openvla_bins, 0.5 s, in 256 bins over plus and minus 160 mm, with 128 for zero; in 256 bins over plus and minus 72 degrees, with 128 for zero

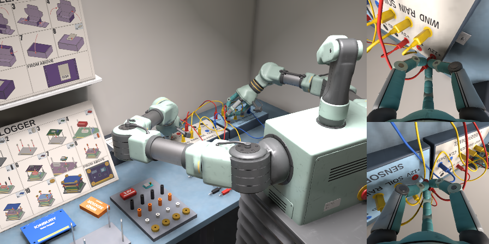R 189 -36 1746, -66 67 35, -75 -57 -33, 4, tips 0 -6 144, 11 4 145, -11 4 145. L -52 39 1642, 5 33 94, -9 94 -32, 5, tips 0 8 144, 11 -4 145, -11 -4 145. Base. Camera 910, 0 -87 -49

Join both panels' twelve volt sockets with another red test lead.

153 127 131 128 128 128 0 128 128 128 128 128 128 128 128 128 128 128 128 128 128 128 0 128 128 128 128 128 128 128 128 128 128 128 128
